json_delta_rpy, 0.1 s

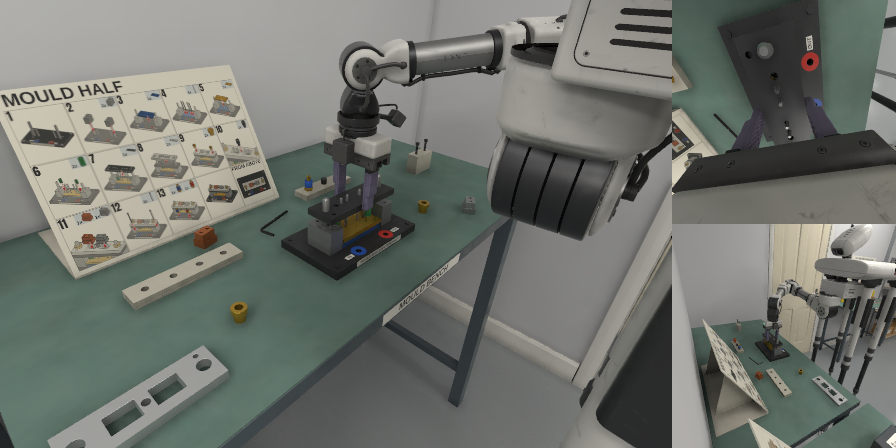R 576 -90 90, 0 0 -100, -100 -5 0, 56. Base. Camera 138 403 418, 60 -62 -51, -70 -71 4

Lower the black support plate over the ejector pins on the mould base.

{"arm": {"position": {"x": 0.0, "y": 0.0, "z": -4.0}, "grip": 0.42}}
